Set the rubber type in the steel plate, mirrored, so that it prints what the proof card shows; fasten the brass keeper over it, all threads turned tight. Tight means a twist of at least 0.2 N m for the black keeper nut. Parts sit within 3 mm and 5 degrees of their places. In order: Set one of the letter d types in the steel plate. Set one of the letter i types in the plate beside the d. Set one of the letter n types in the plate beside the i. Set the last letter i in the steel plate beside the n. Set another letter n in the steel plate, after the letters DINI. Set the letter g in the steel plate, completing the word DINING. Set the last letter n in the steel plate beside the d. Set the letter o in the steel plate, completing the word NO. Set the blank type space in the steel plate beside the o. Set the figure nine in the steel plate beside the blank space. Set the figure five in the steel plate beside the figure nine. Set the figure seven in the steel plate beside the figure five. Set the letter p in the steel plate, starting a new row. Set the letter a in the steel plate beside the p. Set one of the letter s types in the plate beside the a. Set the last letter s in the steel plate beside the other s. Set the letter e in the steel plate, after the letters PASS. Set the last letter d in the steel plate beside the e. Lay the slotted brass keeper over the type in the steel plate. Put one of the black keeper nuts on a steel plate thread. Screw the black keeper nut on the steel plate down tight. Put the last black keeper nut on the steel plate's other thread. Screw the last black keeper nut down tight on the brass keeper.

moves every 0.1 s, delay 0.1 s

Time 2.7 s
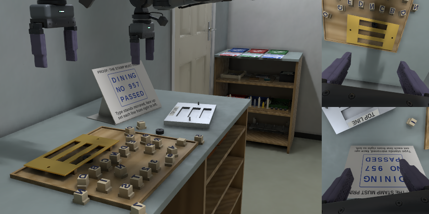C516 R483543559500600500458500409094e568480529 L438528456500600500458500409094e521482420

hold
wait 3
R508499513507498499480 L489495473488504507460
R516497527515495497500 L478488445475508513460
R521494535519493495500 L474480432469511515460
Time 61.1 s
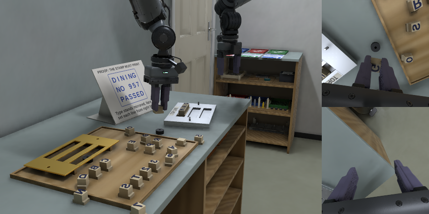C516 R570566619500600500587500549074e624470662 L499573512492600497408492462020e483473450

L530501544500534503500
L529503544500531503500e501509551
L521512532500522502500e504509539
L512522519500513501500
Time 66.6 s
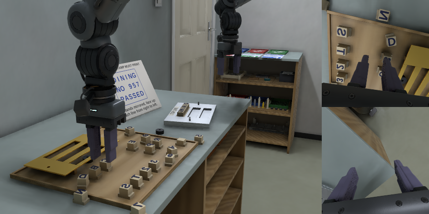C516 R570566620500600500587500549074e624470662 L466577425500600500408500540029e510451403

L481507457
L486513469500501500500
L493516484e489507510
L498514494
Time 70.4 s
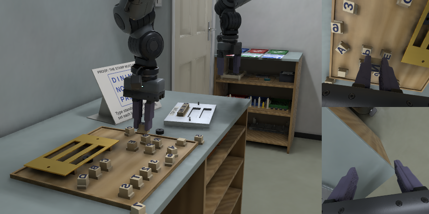C516 R570566620500600500587500549074e624470662 L488573470494600502407494535020e502455410

L528500559501498501500e469521545
L528500559501498502500e469521553
L527500559500497502500
L528500559500497501500
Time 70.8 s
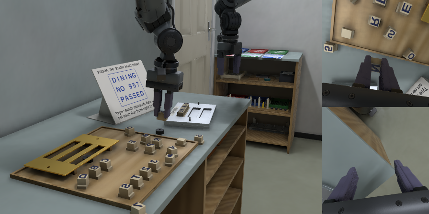C516 R570566620500600500587500549074e624470662 L501573496492600503405491531020e489464429

L528500559501498501500
L528500559501498502500e491523573
L528500559500497502500e497521577
L528500560e501511581
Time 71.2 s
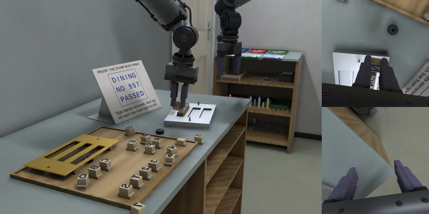C516 R570566619500600500587500549074e624470662 L513573522489599503405489528020e482475458

L529500559500498501500e505498584
L528499558501498502500e511489583
L527501554e518489573
L521511541500499500500e520500550
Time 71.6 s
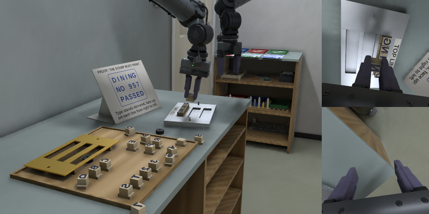C516 R570566620500600500587500549074e624470662 L526573548487599503404486525020e485476495

L513521527500499500500
L506522512
L502517504
L500510500
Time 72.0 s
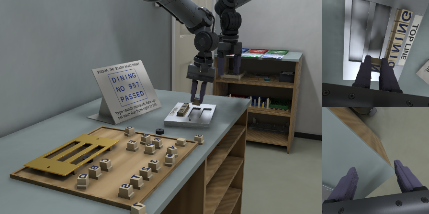C516 R570566620500600500587500549074e624470662 L531581558486599503404486524020e493479510

hold
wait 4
L500500499
hold
hold
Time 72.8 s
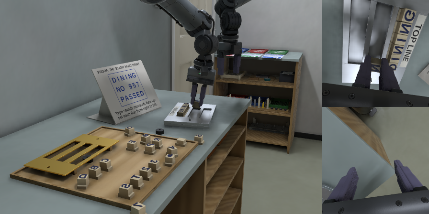C516 R570566620500600500587500549074e624470662 L531582558487599503404486524020e493480509

hold
L500502501
L501504501
L502503501
L503502500500500499500
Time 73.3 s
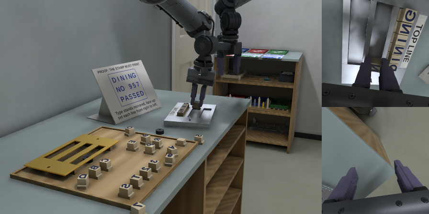C516 R570566620500600500587500549074e624470662 L531583558487599503404486524020e494481509

L501502500499500494500
L500504500498500489500
L500504501498500491500
L500503502499500495500
